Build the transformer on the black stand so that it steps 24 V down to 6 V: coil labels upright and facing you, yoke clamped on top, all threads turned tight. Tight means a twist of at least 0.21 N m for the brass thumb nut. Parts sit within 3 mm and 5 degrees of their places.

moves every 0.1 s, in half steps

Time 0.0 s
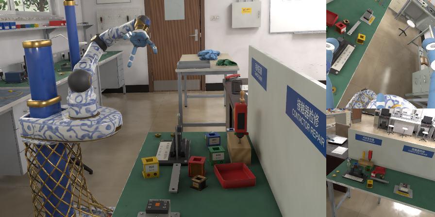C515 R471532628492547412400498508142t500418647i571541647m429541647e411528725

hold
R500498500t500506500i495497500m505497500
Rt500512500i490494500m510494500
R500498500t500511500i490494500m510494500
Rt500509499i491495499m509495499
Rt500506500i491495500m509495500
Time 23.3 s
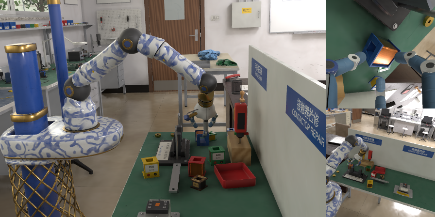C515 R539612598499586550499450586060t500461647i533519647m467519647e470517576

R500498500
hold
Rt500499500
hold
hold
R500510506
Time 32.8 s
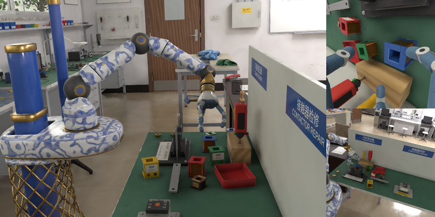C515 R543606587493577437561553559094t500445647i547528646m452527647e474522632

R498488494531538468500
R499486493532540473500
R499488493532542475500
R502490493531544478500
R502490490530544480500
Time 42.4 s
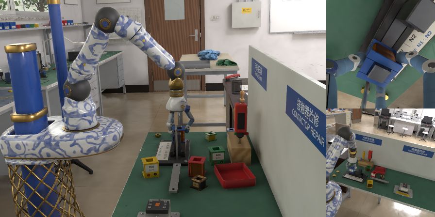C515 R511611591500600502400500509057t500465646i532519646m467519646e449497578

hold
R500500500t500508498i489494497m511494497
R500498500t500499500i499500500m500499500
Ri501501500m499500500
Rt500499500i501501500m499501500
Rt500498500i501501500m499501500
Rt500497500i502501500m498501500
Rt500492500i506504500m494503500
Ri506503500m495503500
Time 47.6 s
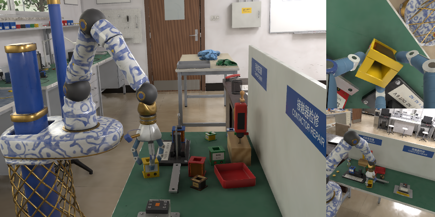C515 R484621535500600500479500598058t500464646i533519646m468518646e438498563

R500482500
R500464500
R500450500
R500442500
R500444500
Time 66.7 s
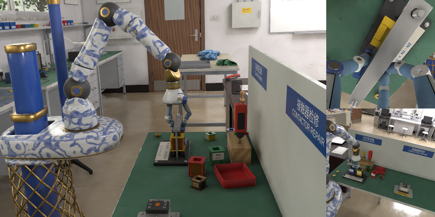C515 R509602580503600499401503510023t500472647i508513641m492513642e447491607

Rt500487499i525510504m474510504
Rt500490500i522506504m478507504
Rt500497499m487503502
R500496500t500502500i504499501m496499501
R500476500i501499501
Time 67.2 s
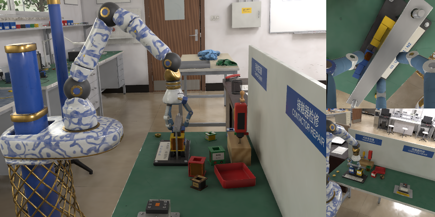C515 R509601580503600499401503510060t500461646i532519646m468519646e447491607

R500452503500498500500
R504434526497472497500
R509426553496440493500
R511444580492418488500
R511474593491410484500
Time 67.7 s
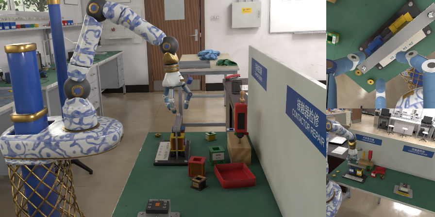C515 R511586588509600498403508478059t500463647i532519647m468519647e435486608

R510498597490408482500
R504514594488406484500
R497532589487404488500
R491548584486406493500
R486564578485406507500
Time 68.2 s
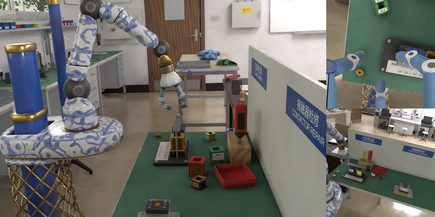C515 R511591617524597502469510406059t500463647i532519647m468519647e430484610

R485574568486410520500
R487586559487418527500
R487590546491430529500
R491576526494450521500
R497556508499472508500
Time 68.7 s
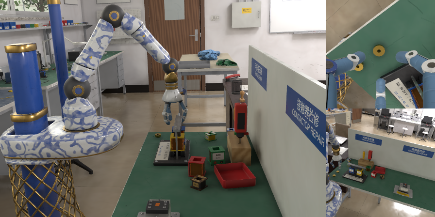C515 R507614631500600500538499407059t500463647i532519647m468519647e450494618

R498530501501490502500
R500510500500498500500
hold
hold
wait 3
R500498497
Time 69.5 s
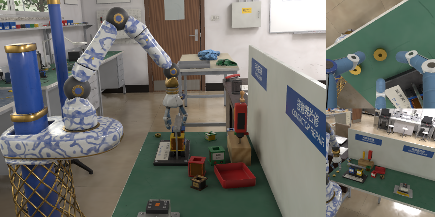C515 R507618631500600500542500409059t500463647i532519647m468519647e453496618

hold
hold
hold
R500518503t500505500i495497500m504498500
R498536504
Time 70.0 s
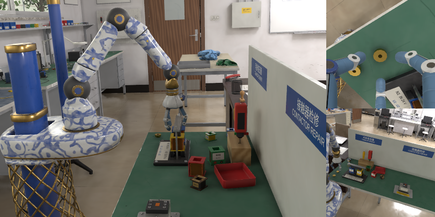C515 R507619631499600500542500409057t500464647i531518647m468518647e454497619

R500540503502498499500t500505500m504497500
R498536501t500505500i495497500m504497500
R498528501t500505500i496497500m504498500
R498520501t500505500i495497500m504498500
R500512500t500505500i495497500m504498500
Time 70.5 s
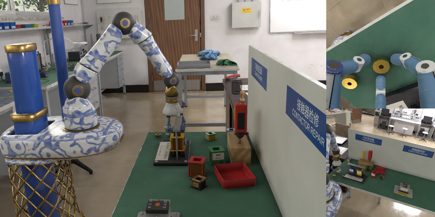C515 R507629631500600500543500410039t500473647i524513647m475514646e459501620

Rt500505500i495498500m504498500
R500502500t500505500i495498500m504498500
Rt500505500i495497500m504498500
Rt500505500i495497500m504497500
Rt500505500i495497500m504497500
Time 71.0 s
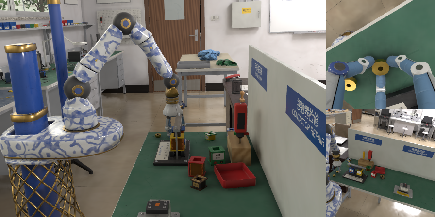C515 R507629631500600500543500410027t500479647i518510647m480512647e460501620

Rt500500499i500500499m504497500
Rt500505498i493496497m506497498
Rt500509496i487492493m511494494
Rt500510496m511494494
R500494500
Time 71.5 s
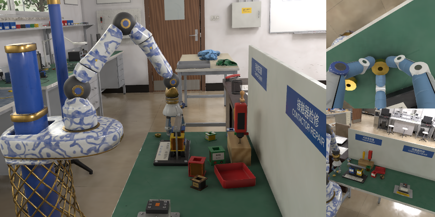C515 R507629631500600500543500410023t500481646i516509647m482511646e460501620

R500476500i488494494
R500456500
R500452500
R500456500
R500468500t500510495i487493493m513493493
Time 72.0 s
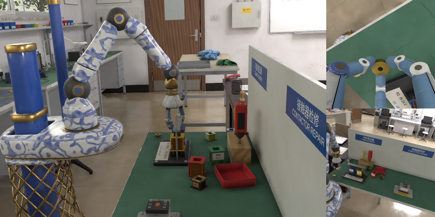C515 R507618632500600501543500410023t500481646i516509646m482511646e453496618

R499480498t500511495i485492492m514492492
R502490499t500512494i484491491m516491491
Rt500512495
hold
hold
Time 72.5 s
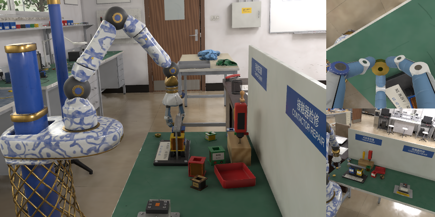C515 R507616631500600500543500410023t500481646i516509646m482511646e452495618

R493482482500486497500
R484464463499466493500
R476448447498444483500
R475442440498428476500
R474440436493416480500
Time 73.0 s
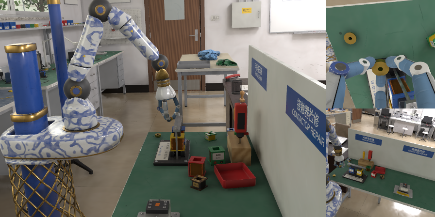C515 R503606621513599502574492434023t500481646i516509646m482511646e438487609

R479442436485410489500
R489448438480408499500
R498454439481406506500
R506460439482406507500
R510464438481406506500
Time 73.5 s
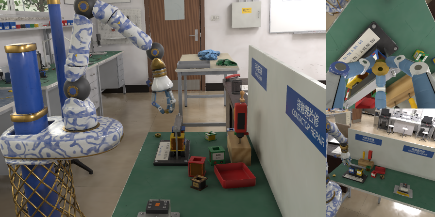C515 R501591601515599500595486527023t500481646i516509646m482511646e425483603

R513470441483408504500
R514472443483406504500
R513472441484406503500
R513472441484404503500
R511472443485404505500
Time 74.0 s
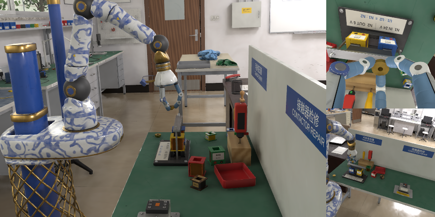C515 R504584587513599498545496589023t500481646i516509646m482511646e426483600

R510474441487406506500
R510476438488404508500i484493492m515490492
R509478437489404509500
R509486434494406511500
R508496430496406511500
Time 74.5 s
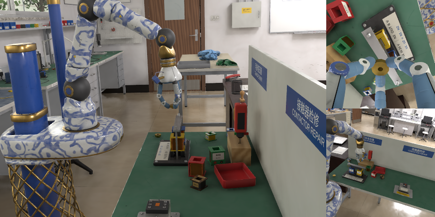C515 R507578568507600499449504586023t500481646i515509646m481510646e431485594

R507514431499410511500
R505532441501416510500
R504540462501436507500e524520451
R501538483500460503500e501516443
R499522496500480500500e492510460
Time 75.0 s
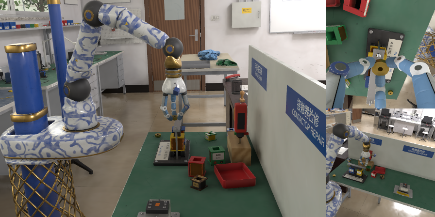C515 R508587557499600502410499543023t500481646i515509646m481510646e438490580

Rt500510495i487493493m514493493
Rt500508496i489494495m511494495
R500498500
R502500499
R504508502499500498500
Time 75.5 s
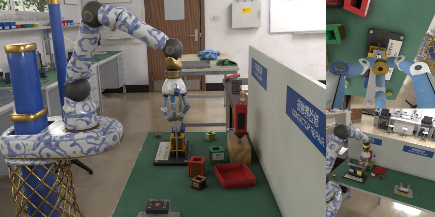C515 R508587557500600502409499542023t500481646i516509646m481510646e438491578

R505516503497500497500
R504518502
R501518502
R500516500
R500510500
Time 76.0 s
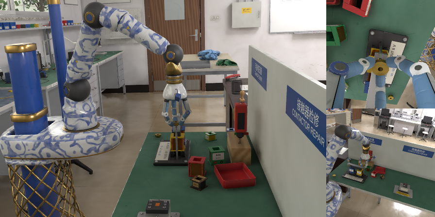C515 R509592557501600501409501542023t500481646i516509646m481510646e439492577

R500508500
R500508500
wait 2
R500500500
hold
Rm512494494
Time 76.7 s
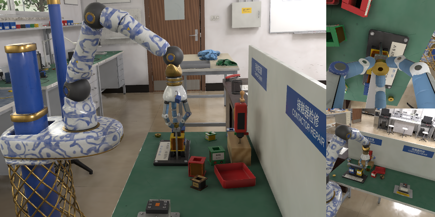C515 R509593557501600501409501542023t500481646i516509646m481510646e440492577

R500500500500506500500
R501502502500514500500
R500502503500532500500t500509497i488493494m513493494
R500502503502550499500
R501502502502568499500t500510496i486492493m514492493
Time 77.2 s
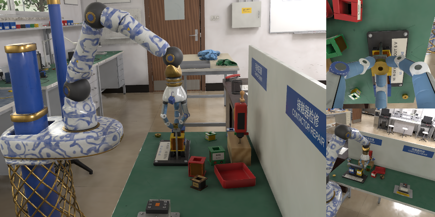C515 R509594557502600501426501567023t500481646i517508647m483511646e440492578

R501500502500584500500t500512494i483492491m515491492
R503498503501598502500t500513494i481492490m516489491
R503498503503606500500
R503498500500610500500m515489491
R503498500500612500500i480493490
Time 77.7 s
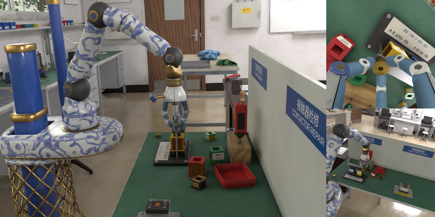C515 R509594557501600501514499599022t500482646i517508647m483511646e442492582

R504498502502612499500
R503498500502612499500
R503498500500610500500
R504498499500608500500
R504498499500610500500
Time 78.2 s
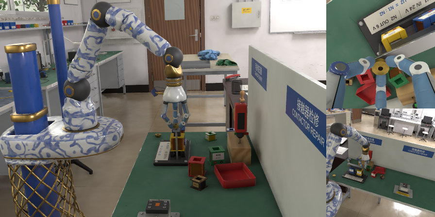C515 R509594558501600501593499536022t500481646i517508647m483511646e444492587

R504498499502612499500
R503498497502612499500
R502498499500612500500
R502498499500612500500i480494490m515489491
R500498497500612500500
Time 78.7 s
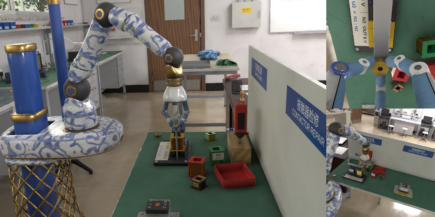C515 R509594558501600501576500435022t500481646i516509646m482510646e447492591

R500498497500610500500
R500496497500610500500
R499496498500610500500
R499498498500610500500
R499496498500610500500
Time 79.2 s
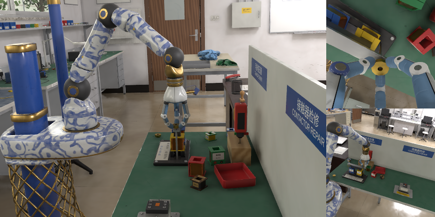C515 R509594558501600501481501402022t500481646i516509646m482510646e449493596

R497496500500610500500
R498496501500610500500
R498496501500610500500
R498496501500610500500
R498496501500610500500
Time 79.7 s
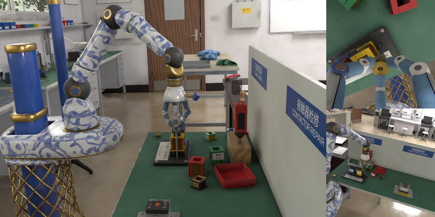C515 R509594557501600501405501469022t500481646i516509646m482510646e452494602

R500496503502612499500
R500496503502604499500
R500496503500564500500
R501496504
hold
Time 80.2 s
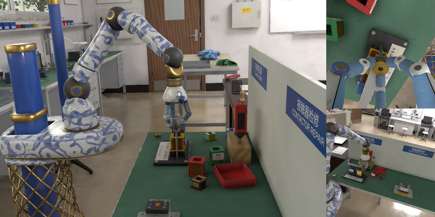C515 R509594557501600500404501529023t500482646i516510647m482510646e455496606

hold
R501496504500496500500t500507497i490496495m509495496
R501496504500490500500t500499500i499500500m501500500
R501496504500478500500i501500500m499500500
R500496503501464502500t500499500i501500500m498500500
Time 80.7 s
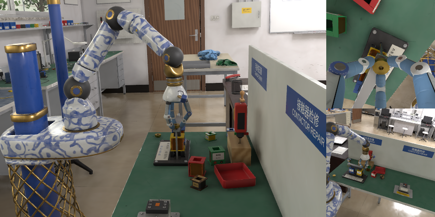C515 R509594557501600500402501517027t500480647i518511648m481511646e454496606

R500498503501442502500t500498499i501500499m498501499
R500500500500424500500t500498500i501500499m497502500
R500500500500408500500t500495500i505502499m496502500
R500500500500394500500i505502499m498501500
R500500500500388500500m499501500
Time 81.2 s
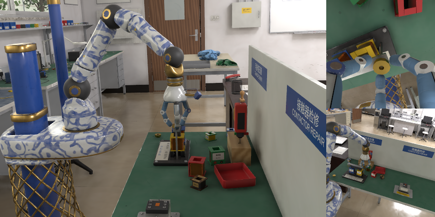C515 R509594558501600501422501438036t500475647i523513646m477513646e452494601

R499500498499390498500i501501500
R499500498499390498500
R500500500500390500500
R500498500500388500500
R500500500500388500500m500500501
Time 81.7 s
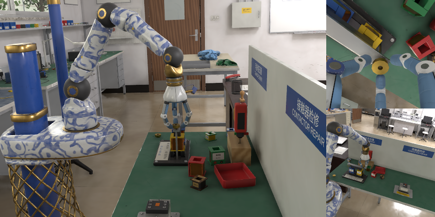C515 R509594558502600501517500401037t500474647i523514646m477513646e448492595

R500500500500390500500
R500500500498390501500
R499500498498390501500
R500500500500390500500
R500498500500388500500
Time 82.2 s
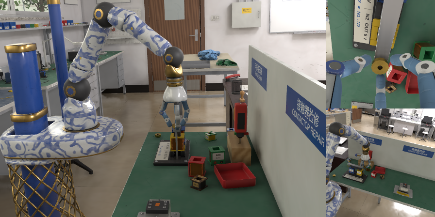C515 R509594558501600501594499467037t500474647i523514646m477513647e446492590

R500498500500390500500
R500500500500390500500
R500500500500388500500
R500500500500388500500
R500500500499388498500
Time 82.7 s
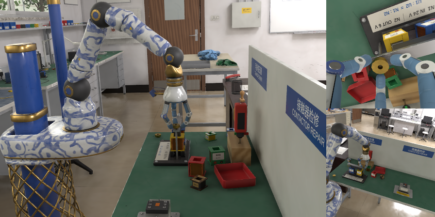C515 R509594558501600501574498567037t500474647i523514646m477513647e444492585

R500500500499390498500
R500500500498390501500
R499500498498390501500
R500500500499388498500
R500500500499388498500
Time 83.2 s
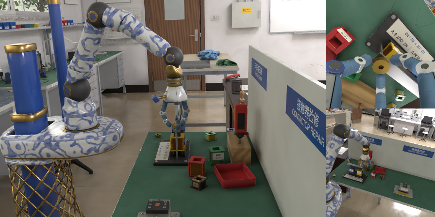C515 R509594558501600501487499599037t500474647i523514646m477513647e442492581

R500500500500390500500
R500500500500390500500
R500500500499396498500
R500500500500438500500
R500498500500478500500
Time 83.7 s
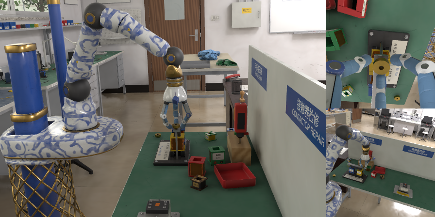C515 R509594558501600501413500550037t500474647i523514646m477513647e440493576

hold
hold
R498500501500506500500t500503500i498499500m503498500
R498500501500510500500t500508500i493496500m508495500
R498500501500516500500t500511500i490494500m510494500
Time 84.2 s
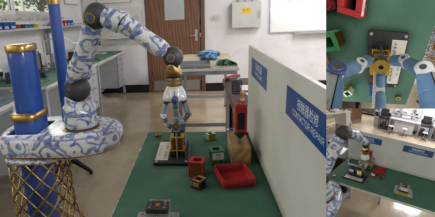C515 R509594558501600501415501552031t500477647i521513646m480512647e440492577

R499500498500528500500t500505500m505497499
R499500498500550500500t500501499i499499499
R500502500501574502500t500507496i493496495m510494494
R500502500501592502500t500512494i487492492m516490491
R499500498500606500500t500515493i482491490m519488489
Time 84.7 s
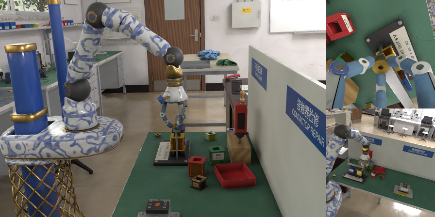C515 R509594558501600501466500594023t500481646i518510646m483510647e441492579

R497500500500610500500i483491491
R497500500503612500500
R498500501503612500500
R498500501501614502500
R498500501501614502500
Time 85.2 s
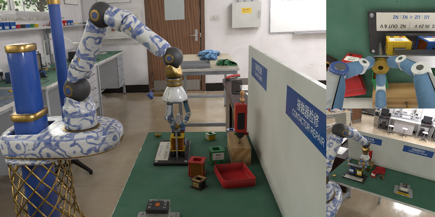C515 R509594558501600501567498575023t500481646i517510646m483510647e443492584

R498500501500612500500
R498500501500612500500
R498500501501610502500
R498500501503612500500
R498500501502612499500m518487490
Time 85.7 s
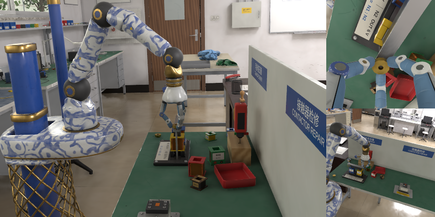C515 R509594557501600501597499476023t500481646i517510646m483510647e445492589

R498500501500610500500
R500500503501612502500
R501500502503612500500
R501500502502612499500e512502524
R501500502500610500500
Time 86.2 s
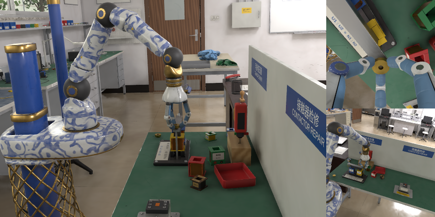C515 R509594558501600501525501403023t500481646i517510646m483510647e448492594

R501500502500612500500
R500500500500612500500
R500502500500612500500
R501502502500610500500
R500500500502610499500
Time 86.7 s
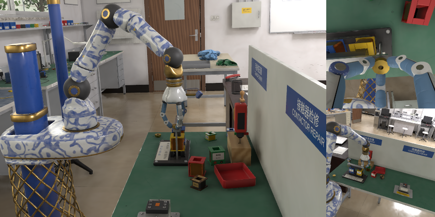C515 R509595558501600501427501431023t500481646i517510646m483510647e451493600

R500500500502610499500
R500502500500614500500
R500502500500614500500
R500500500500602500500m517487490
R500500500500564500500
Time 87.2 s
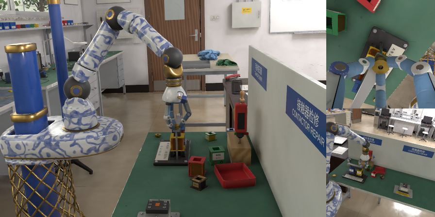C515 R509595558502600501403501524023t500481646i517510646m483509647e454495606

hold
R500500500500504500500
hold
hold
R500500500500494500500t500511495i488493494m513490493
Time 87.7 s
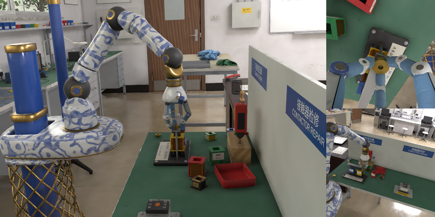C515 R509595558502600501404501528023t500481646i517510646m483509647e455496607

R500500500500490500500t500504498i496497498m505497498
R500502500498480501500t500499500i501500500m500501500
R500502500498466501500t500499500i501500500m499501500
R500500500500446500500t500498500i502501500m499501500
R500500500500424500500t500498500m498501500
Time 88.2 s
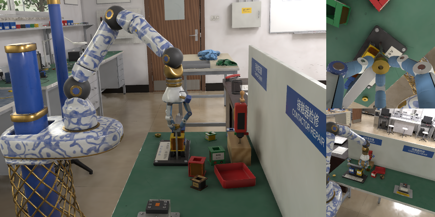C515 R509595558501600501400501501027t500478647i519512646m482510647e454495605

R500500500500406500500t500495500i504501500m495503500
R500500500500396500500i504502500
R500500497500392500500i503501500
R499500498500388500500
R500500500499390498500
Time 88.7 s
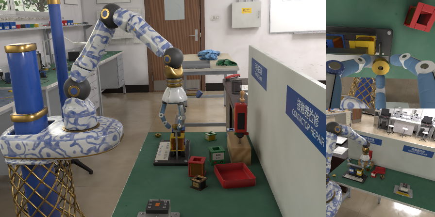C515 R509595558501600501445501417037t500473647i523513646m477513647e451493599

R500500500499388498500
R500498500500388500500
R500498500500388500500
R500500500500388500500
R500500500498388501500
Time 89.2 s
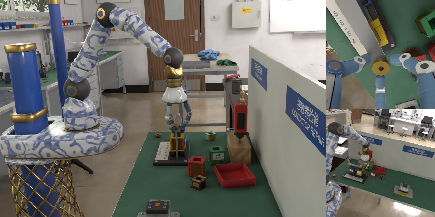C515 R509595558501600501556500417037t500473647i523513646m477513647e448492593

R499500498498388501500
R500500500500388500500
R500500500500390500500
R500498500500390500500
R500498500500390500500
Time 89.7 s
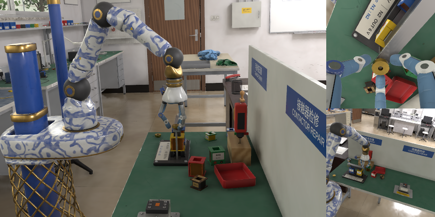C515 R509595558501600501600499509037t500473647i523513646m477513647e445492588

R500500500499388498500
R500500500499388498500
R500500500500388500500
R500500500498388501500
R500500500498388501500
